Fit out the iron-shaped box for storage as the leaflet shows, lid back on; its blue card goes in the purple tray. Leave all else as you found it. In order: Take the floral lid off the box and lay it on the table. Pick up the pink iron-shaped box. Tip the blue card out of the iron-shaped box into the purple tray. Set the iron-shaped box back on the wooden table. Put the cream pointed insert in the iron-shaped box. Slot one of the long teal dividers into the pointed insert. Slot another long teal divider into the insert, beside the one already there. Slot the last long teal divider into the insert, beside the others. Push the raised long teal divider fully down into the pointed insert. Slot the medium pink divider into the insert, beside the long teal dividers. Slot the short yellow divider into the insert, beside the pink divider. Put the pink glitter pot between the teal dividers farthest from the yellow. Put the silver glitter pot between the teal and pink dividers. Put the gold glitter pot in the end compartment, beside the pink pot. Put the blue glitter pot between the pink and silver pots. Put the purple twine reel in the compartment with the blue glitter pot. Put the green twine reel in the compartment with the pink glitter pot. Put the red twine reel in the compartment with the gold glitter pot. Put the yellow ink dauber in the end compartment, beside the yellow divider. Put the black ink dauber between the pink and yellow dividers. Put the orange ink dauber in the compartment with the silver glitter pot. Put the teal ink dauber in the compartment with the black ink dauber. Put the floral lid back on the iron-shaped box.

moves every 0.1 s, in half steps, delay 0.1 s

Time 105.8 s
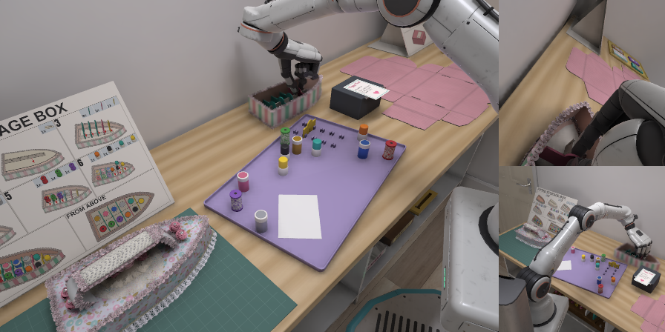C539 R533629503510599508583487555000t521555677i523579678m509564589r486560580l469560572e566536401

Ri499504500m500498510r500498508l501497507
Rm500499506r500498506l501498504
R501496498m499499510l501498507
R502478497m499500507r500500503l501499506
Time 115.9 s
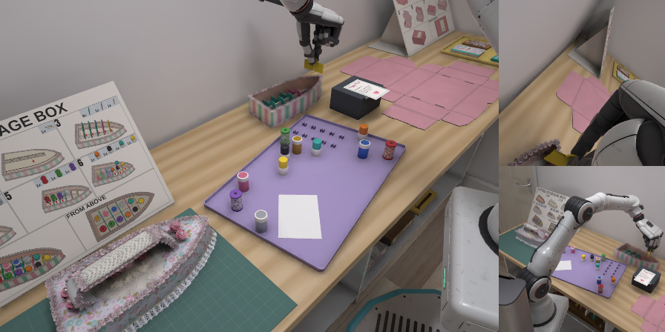C539 R544608509508599507576490564000t521556676i523575678m509564589r486561579l469559572e577523398

R484536502500510500500
R496518500500504500500
hold
hold
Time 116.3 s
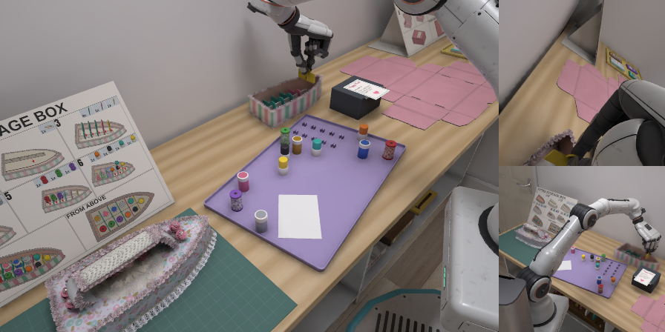C539 R540615510509599506582489556000t521556676i523575678m509564589r486561579l469559572e571533403

hold
hold
R501500498
R498502499
R497506498498500499500
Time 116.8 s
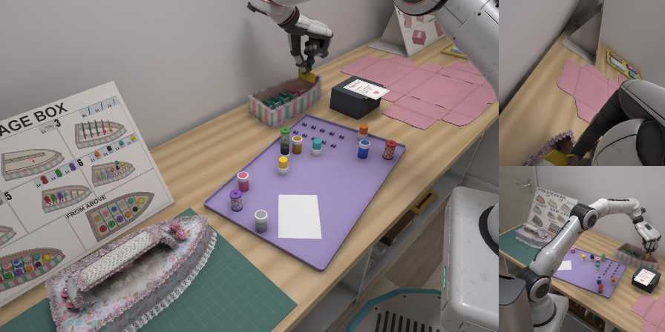C539 R540615510509599506582490556000t521556676i523575678m509564589r486561579l469559572e571533403

R498512499
R501520498
R502526497
R502532497
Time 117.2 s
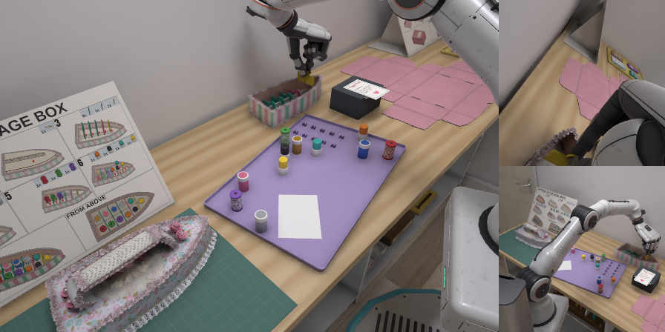C539 R539618510509599505582490556000t521556676i523575678m509564589r486561579l469559572e571535404

R502534497
R502534497
R501526498
R501518498
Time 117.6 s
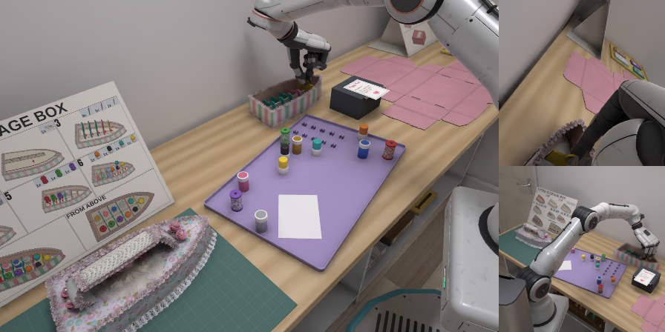C539 R540626510509599505582489556000t521556676i523575678m509564589r486561579l469559572e570537404

R502508497
hold
R499498497
hold
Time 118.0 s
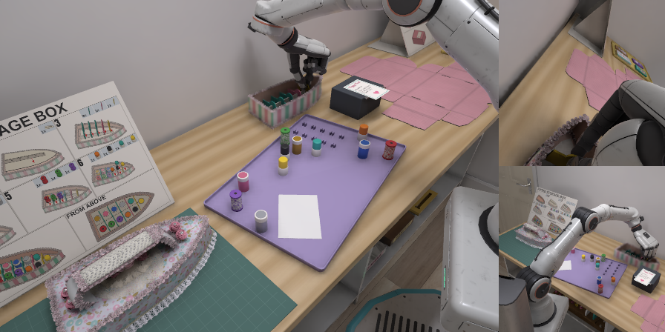C539 R540629509509599505582490556000t521556676i523575678m509564589r486561579l469559572e570537405

R501498498
hold
Rt500506498i501494498
Rt500501500i500500501
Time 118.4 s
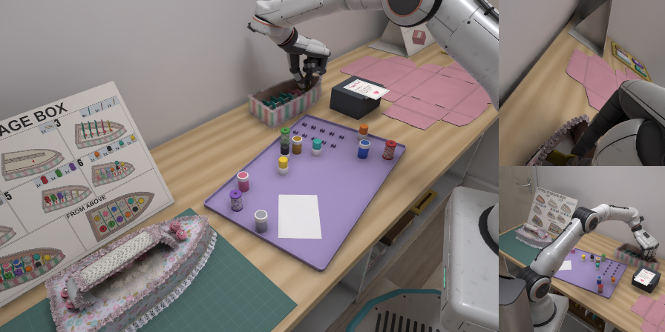C539 R540629510509599505582490556000t521556676i523575678m509564589r486561579l469559572e570537405

Rt500499500i500501500
Rt500498500i500501499
Rt500498500i500501499
Rt500498499i499507500
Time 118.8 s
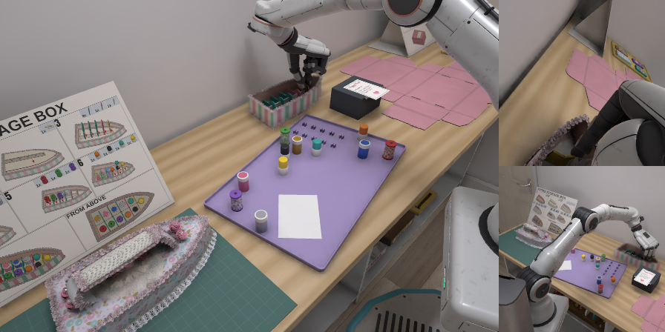C539 R540629510509599505582490556000t521554677i523576679m509564589r486561579l469559572e570537405

Rt501495500i499508500m500498506r500497504l501498504
Rt500496500m500499505r500496505
Ri499502499m500498510r500497509l501497508
Ri500501500m500500506r500499505
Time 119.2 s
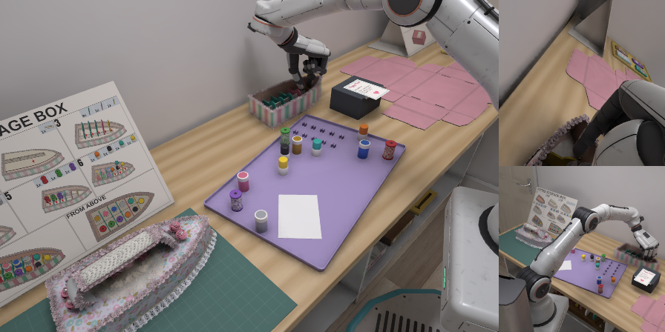C539 R540629510509599505582490556001t521550676i523583678m509563593r486559583l469557575e570537405

Rm500501506r500500504
Rm500500503r500500503l501500502
Rm500500503r500500503l501500503
Rm499500503r500500503
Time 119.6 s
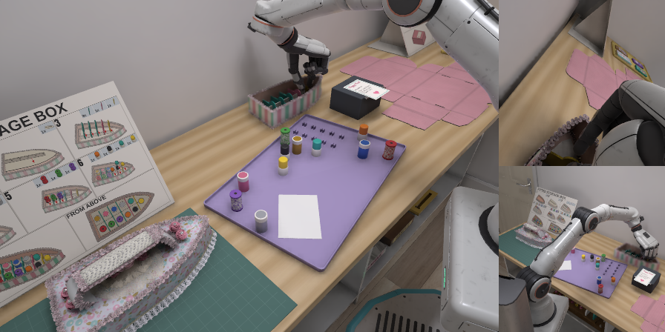C539 R540629510509599505582490556002t521550676i523584678m509563601r486557589l469556581e570537405

Rm499500503r500500503l500500503
R501488498t500494500i499505500
R501470498t500488500i499511500m500499502
R495454485t500488500i499512500r500500501
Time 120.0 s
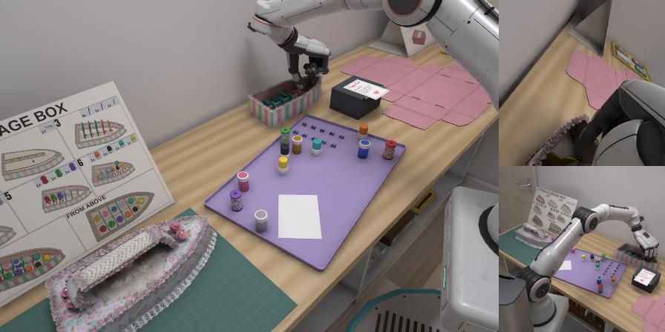C539 R540628510509599505582490556004t521549676i523585678m508563604r486557593l470555584e570537405

R483448463500498500500
R471454438
R464470419499498502500
R462488408499496502500
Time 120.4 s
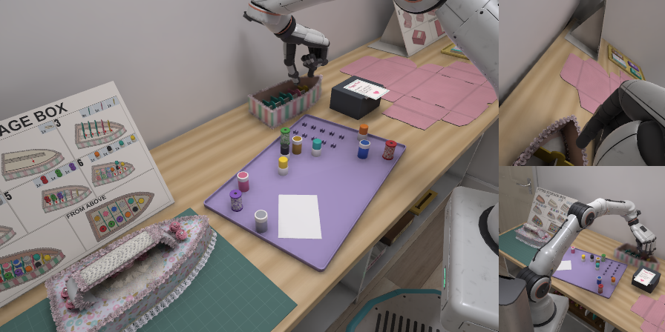C539 R536619502509599505581490557020t521537676i522596678m509562606r486557594l469556585e570530399

R459496405497496501500
R458500403497496501500
R457502408497496501500
R458504406497496501500
